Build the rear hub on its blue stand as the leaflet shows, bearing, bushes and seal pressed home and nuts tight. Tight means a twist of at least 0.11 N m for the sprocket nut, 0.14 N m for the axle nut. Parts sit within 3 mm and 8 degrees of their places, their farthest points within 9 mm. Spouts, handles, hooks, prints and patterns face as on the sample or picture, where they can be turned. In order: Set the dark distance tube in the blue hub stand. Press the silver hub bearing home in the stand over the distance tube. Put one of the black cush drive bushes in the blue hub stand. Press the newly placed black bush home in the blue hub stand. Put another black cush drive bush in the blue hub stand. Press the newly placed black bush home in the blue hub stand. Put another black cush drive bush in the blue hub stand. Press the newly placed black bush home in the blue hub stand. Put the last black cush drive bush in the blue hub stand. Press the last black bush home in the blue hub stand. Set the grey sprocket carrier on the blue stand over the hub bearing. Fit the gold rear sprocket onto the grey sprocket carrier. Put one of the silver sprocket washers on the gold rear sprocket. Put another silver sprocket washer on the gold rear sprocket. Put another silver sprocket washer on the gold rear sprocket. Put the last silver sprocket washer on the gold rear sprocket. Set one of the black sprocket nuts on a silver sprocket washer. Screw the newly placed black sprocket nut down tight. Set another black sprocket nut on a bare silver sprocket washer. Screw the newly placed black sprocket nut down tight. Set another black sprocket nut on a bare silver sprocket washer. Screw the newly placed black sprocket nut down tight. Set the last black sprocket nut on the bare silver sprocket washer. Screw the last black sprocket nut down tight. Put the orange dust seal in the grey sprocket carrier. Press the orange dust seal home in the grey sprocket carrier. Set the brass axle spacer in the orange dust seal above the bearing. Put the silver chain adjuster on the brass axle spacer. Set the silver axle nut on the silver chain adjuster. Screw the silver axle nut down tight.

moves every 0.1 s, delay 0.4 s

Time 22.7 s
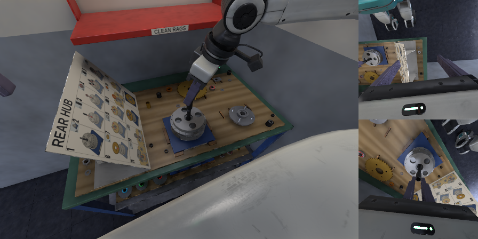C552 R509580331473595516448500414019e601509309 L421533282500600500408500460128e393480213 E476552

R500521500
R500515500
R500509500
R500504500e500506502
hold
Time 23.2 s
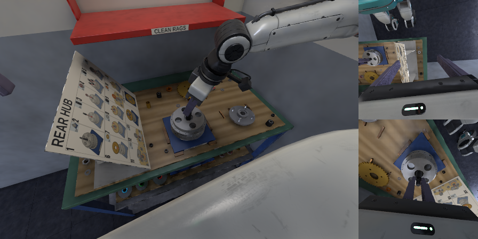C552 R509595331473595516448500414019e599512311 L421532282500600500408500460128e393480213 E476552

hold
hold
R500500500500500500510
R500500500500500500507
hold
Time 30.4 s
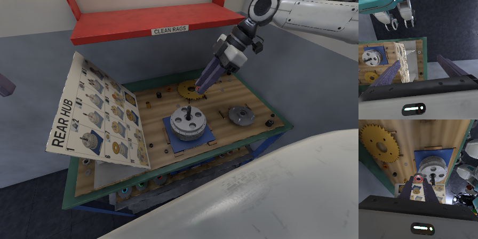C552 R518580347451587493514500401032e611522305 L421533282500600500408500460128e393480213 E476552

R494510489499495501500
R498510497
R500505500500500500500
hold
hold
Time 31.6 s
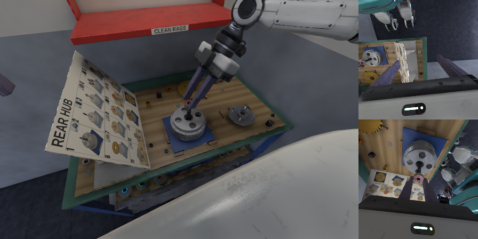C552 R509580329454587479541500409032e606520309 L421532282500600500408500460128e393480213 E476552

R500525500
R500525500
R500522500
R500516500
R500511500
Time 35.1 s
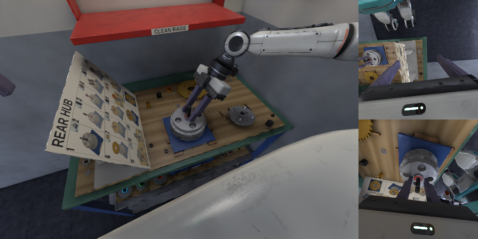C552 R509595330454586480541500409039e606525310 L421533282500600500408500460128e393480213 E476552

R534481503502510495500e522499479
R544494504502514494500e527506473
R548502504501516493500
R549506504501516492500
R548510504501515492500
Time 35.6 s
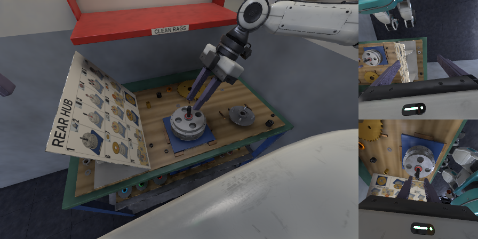C552 R516579330456588485533501406039e613522303 L421533282500600500408500460128e393480213 E476552

R547513504500516492500
R546517504499516492500
R545519504499515492500
R544520504499515492500
R544521504499516492500
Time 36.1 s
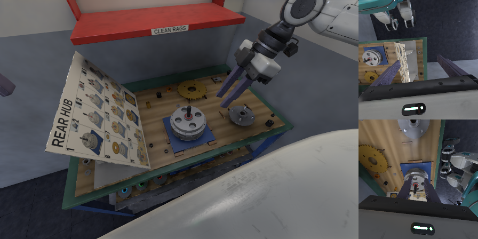C552 R542581332465594499504500400039e626532287 L421533282500600500408500460128e393480213 E476552

R544521503498516492500e506516481
R544520503498516492500e504513485
R544519505498516493500e504508485
R545520504497515493500e503507487
R544520503496515493500
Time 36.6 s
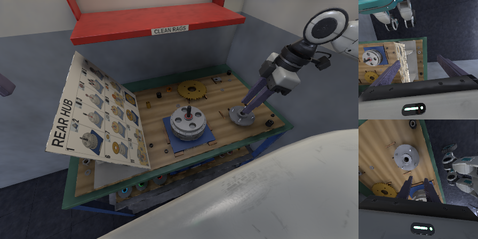C552 R565591334478597505476500403039e631539277 L421533282500600500408500460128e393480213 E476552

R542520503496515493500
R536522503497513494500
R529523503498510496500
R518523502499506497500
R508521501499503498500
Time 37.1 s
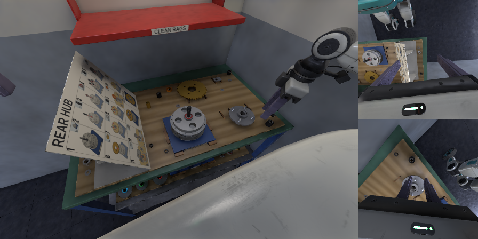C552 R592603336494600503446499416039e633544268 L421533282500600500408500460128e393480213 E476552

R503516500
R500510500
R499505500
hold
hold
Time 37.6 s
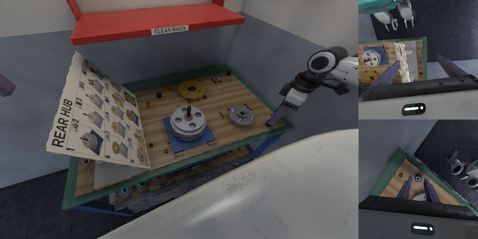C552 R603615337500600500435500424039e633543268 L421533282500600500408500460128e393480213 E476552

hold
hold
R500500500500500500460
hold
hold
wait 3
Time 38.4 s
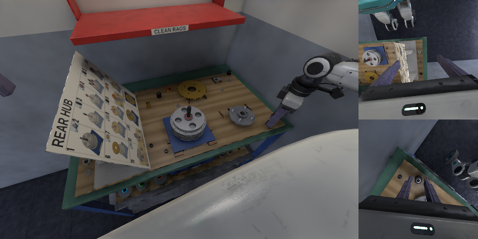C552 R603617337500600500435500424039e633543268 L421533282500600500408500460128e393480213 E476552

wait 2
R500493500e500505498
R499486500
R496476500
R489467499500498500500
R474470499500495500500
R460477499500493500500
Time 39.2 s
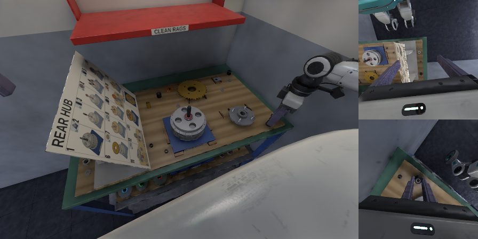C552 R603616337500600500435500424024e633544268 L421533282500600500408500460128e393480213 E476552

R453482498499491500500
R451485497499491500500
R450486498500491501500
R450485498500491501500
R450485497500491501500
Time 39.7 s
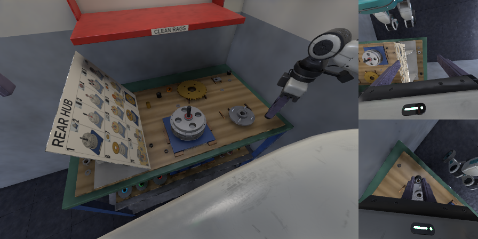C552 R590601336501600501441501419024e631539276 L421533282500600500408500460128e393480213 E476552

R450486498500491501500e478477532
R450487498500491501500e474474532
R450488498500491501500
R449492498500490501500
R449495498500491501500
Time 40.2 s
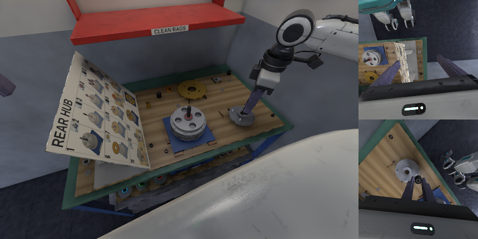C552 R562593335501600500456500410024e621528294 L421533282500600500408500460128e393480213 E476552

R451497498500492501500
R455501498500492501500
R467508498500494501500e470492516
R479514499500496500500
R490514500
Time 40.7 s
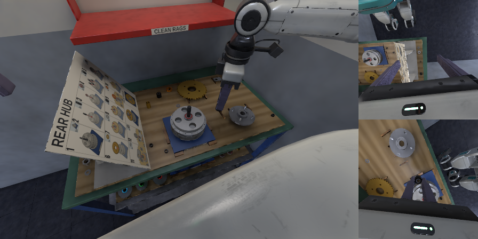C552 R533588334500600500473500404024e602517311 L421532282500600500408500460128e393480213 E476552

R498511500
R501505500500500501500
hold
hold
hold
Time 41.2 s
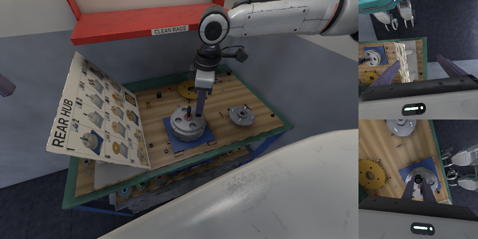C552 R520593333501600500481500402024e592516317 L421533282500600500408500460128e393480213 E476552

hold
R500502501
R500505501
R500509500
R500511500
R500513500
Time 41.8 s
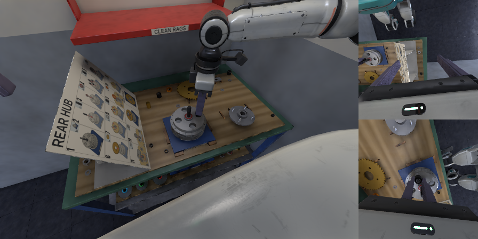C552 R520594333500600500481500402024e593516317 L421533282500600500408500460128e393480213 E476552

R500513500
R500512500
R500515500
R501515500
hold
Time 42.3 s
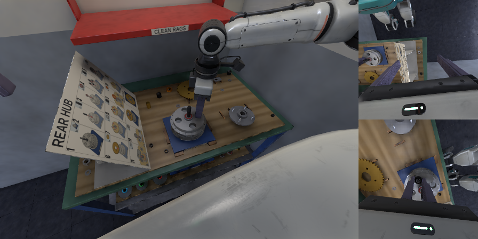C552 R520599334500600500481500402024e592518317 L421533282500600500408500460128e393480213 E476552

hold
R501509500
R501506500
R500503500
R500501500
R500499500
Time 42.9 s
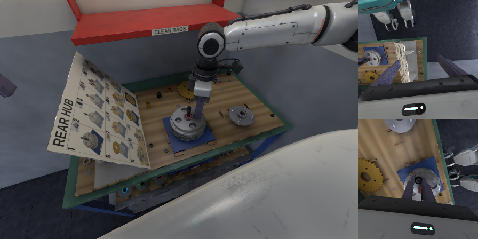C552 R520600334500600500481500402024e592519318 L421533282500600500408500460128e393481214 E476552

hold
hold
R500499500
hold
hold
hold
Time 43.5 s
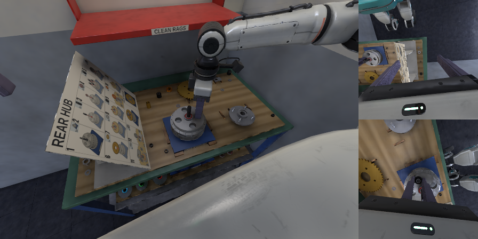C552 R520599334500600500481500402024e592519318 L421533282500600500408500460128e393480213 E476552

R500500500500500500510
R500500500500500500507
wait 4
R500498500
R500494500
R500493500
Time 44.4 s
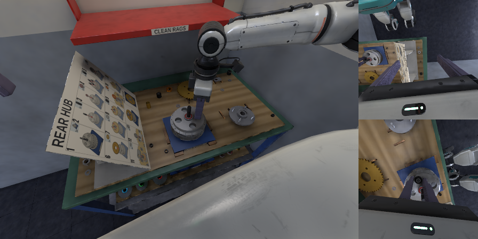C552 R520599334500600500481500402031e592519317 L421533282500600500408500460128e393480213 E476552

R501494500
R501496500
hold
hold
R500500500500500500481
hold
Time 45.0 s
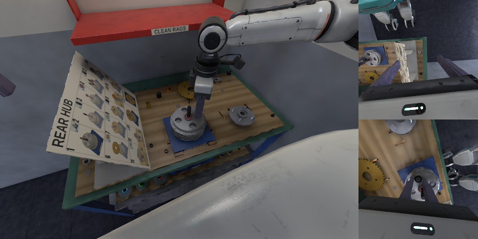C552 R520596334500600500481500402031e593518317 L421533282500600500408500460128e393480213 E476552

hold
hold
hold
hold
R500501500
R500503500
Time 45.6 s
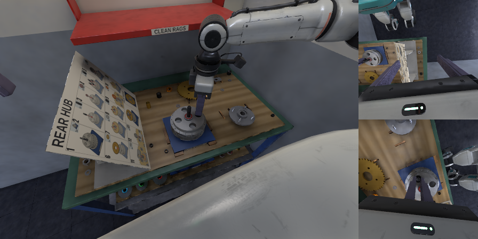C552 R520596334500600500481500402012e593518317 L421533282500600500408500460128e393480213 E476552

R500506500e498498500
R500509500
R500511500
R500514500
R500517500
R500517500
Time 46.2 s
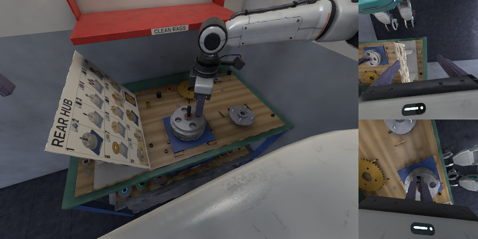C552 R520597334500600500481500402012e592517317 L421532282500600500408500460128e393480213 E476552

hold
hold
R500511500
R501503501
R502489503500498499500
R505476508500495498500
